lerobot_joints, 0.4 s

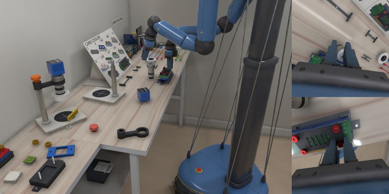R joints -49 22 66 0 -88 -167, 402 150 61, 0 -1 -100, 59 -81 1, 19. L joints 18 -8 120 0 -92 -134, 431 330 159, 32 11 -94, 86 -45 24, 20. Torso joints 839. Base. Camera -806 1163 646, 74 -50 -45, -57 -82 -2
{"right_j1.pos": -48.8, "right_j2.pos": 22.5, "right_j3.pos": 65.6, "right_j4.pos": -0.2, "right_j5.pos": -88.4, "right_j6.pos": -167.4, "right_grip.pos": 20, "left_j1.pos": 18.0, "left_j2.pos": -8.3, "left_j3.pos": 119.5, "left_j4.pos": -0.1, "left_j5.pos": -91.7, "left_j6.pos": -133.6, "left_grip.pos": 21, "t1.pos": 839.4, "forward.pos": 0.0, "left.pos": 0.0, "turn_left.pos": 0.0}

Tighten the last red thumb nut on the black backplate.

{"right_j1.pos": -48.8, "right_j2.pos": 22.5, "right_j3.pos": 65.4, "right_j4.pos": -0.2, "right_j5.pos": -88.3, "right_j6.pos": -167.4, "right_grip.pos": 0, "left_j1.pos": 18.0, "left_j2.pos": -8.3, "left_j3.pos": 119.5, "left_j4.pos": -0.1, "left_j5.pos": -91.7, "left_j6.pos": -133.6, "left_grip.pos": 21, "t1.pos": 839.4, "forward.pos": -0.1, "left.pos": 0.0, "turn_left.pos": 0.0}
